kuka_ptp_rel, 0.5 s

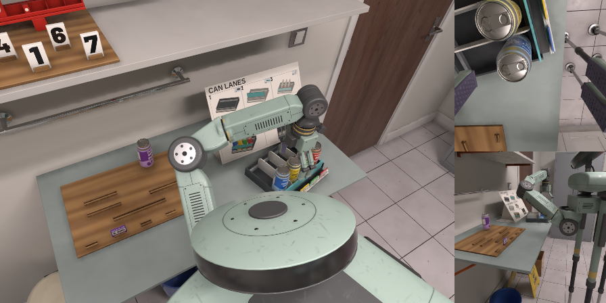R joints 18 121 67 94 55 108 -16, 340 -416 176, 0 2 -100, -95 31 0, 108. Torso joints 582. Base. Camera 20 252 948, 47 -51 -72, -71 -71 4

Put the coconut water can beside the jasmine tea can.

GRIP(110.3)
